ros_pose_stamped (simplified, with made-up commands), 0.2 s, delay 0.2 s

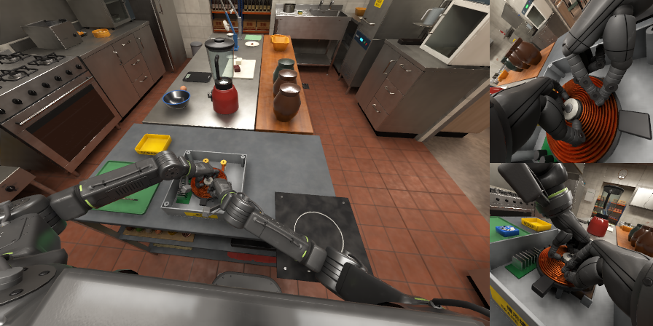R 406 162 79, 13 52 -85, 94 20 26, 0, tips 13 37 102, 21 42 105, 4 41 104, -8 35 51, -18 34 46. L 458 188 62, 0 0 -100, -70 72 0, 27, tips 13 -12 90, 13 -66 91, 5 -36 62, -8 -34 56, -18 -33 50. Base. Head 6 52. Camera 126 9 624, 62 6 -78, 10 -99 0
right_pose: {position: {x: 0.4059, y: 0.1623, z: 0.0786}, orientation: {x: -0.580, y: -0.766, z: -0.254, w: 0.111}}
right_gripper: {position: 0.0000}
right_thumb: {thumb_x: 0.0127, thumb_y: 0.0373, thumb_z: 0.1023}
right_index: {index_x: 0.0208, index_y: 0.0417, index_z: 0.1052}
right_middle: {middle_x: 0.0039, middle_y: 0.0408, middle_z: 0.1039}
right_ring: {ring_x: -0.0083, ring_y: 0.0349, ring_z: 0.0506}
right_little: {little_x: -0.0181, little_y: 0.0340, little_z: 0.0458}
left_pose: {position: {x: 0.4583, y: 0.1881, z: 0.0618}, orientation: {x: 0.376, y: -0.926, z: 0.002, w: 0.000}}
left_gripper: {position: 0.0269}
left_thumb: {thumb_x: 0.0129, thumb_y: -0.0116, thumb_z: 0.0905}
left_index: {index_x: 0.0132, index_y: -0.0661, index_z: 0.0911}
left_middle: {middle_x: 0.0049, middle_y: -0.0362, middle_z: 0.0622}
left_ring: {ring_x: -0.0082, ring_y: -0.0341, ring_z: 0.0557}
left_little: {little_x: -0.0182, little_y: -0.0327, little_z: 0.0504}
base: {forward: 0.0000, left: 0.0000, turn_left: 0.000}
head: {pan: 0.100, tilt: 0.899}

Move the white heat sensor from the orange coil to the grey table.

right_pose: {position: {x: 0.4059, y: 0.1617, z: 0.0736}, orientation: {x: -0.582, y: -0.766, z: -0.251, w: 0.112}}
right_thumb: {thumb_x: 0.0121, thumb_y: 0.0382, thumb_z: 0.1026}
right_index: {index_x: 0.0201, index_y: 0.0401, index_z: 0.1052}
right_middle: {middle_x: 0.0035, middle_y: 0.0408, middle_z: 0.1054}
right_ring: {ring_x: -0.0084, ring_y: 0.0351, ring_z: 0.0506}
right_little: {little_x: -0.0177, little_y: 0.0337, little_z: 0.0458}
left_pose: {position: {x: 0.4586, y: 0.1882, z: 0.0606}, orientation: {x: 0.377, y: -0.926, z: 0.003, w: 0.001}}
left_gripper: {position: 0.0190}
left_thumb: {thumb_x: 0.0139, thumb_y: -0.0167, thumb_z: 0.0905}
left_index: {index_x: 0.0136, index_y: -0.0593, index_z: 0.0910}
left_middle: {middle_x: 0.0049, middle_y: -0.0362, middle_z: 0.0628}
left_ring: {ring_x: -0.0082, ring_y: -0.0341, ring_z: 0.0558}
left_little: {little_x: -0.0181, little_y: -0.0327, little_z: 0.0504}
base: {forward: -0.0001, left: -0.0001, turn_left: 0.000}
